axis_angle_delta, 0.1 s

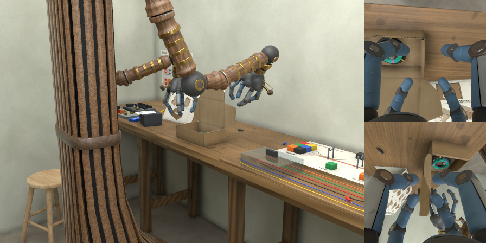R 628 -117 230, -14 58 -81, -85 34 39, 44, tips 0 -32 179, 32 0 179, 0 32 179, -32 0 179. L 460 161 147, 9 0 -100, -78 62 -7, 87, tips 0 54 178, 54 0 179, 0 -53 179, -53 0 178. Base. Camera -645 -1663 594, 51 83 -23, 85 -52 -1

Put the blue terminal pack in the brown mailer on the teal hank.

right position: 0.0 0.0 0.0; rotation: -0.91 -0.40 -0.08 0.1; gripper: 4.5; thumb: 0.0 0.0 0.0; index: 0.0 0.0 0.0; middle: 0.0 0.0 0.0; ring: 0.0 0.0 0.0
left position: -1.0 5.7 0.1; rotation: 0.05 0.76 0.65 1.5; gripper: 8.7; thumb: 0.0 -0.1 0.0; index: -0.1 0.0 0.0; middle: 0.0 0.0 0.0; ring: 0.0 0.0 0.0
base: 0.0 0.0 0.0
